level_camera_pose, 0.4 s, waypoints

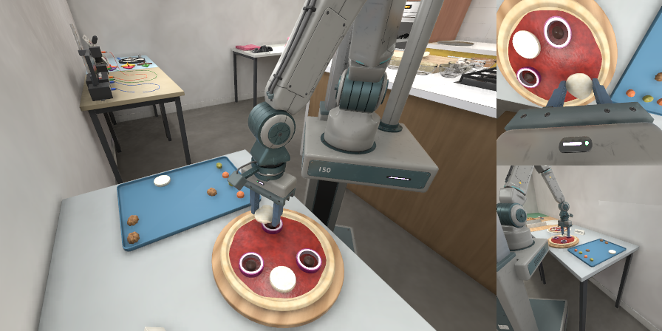R 37 399 389, -1 100 -1, -77 0 64, 49. Base. Camera 1285, 0 56 83, 100 1 0
R509600347499600499423500564049 B500500500

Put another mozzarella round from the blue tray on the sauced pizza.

R529605344499600500440500580049
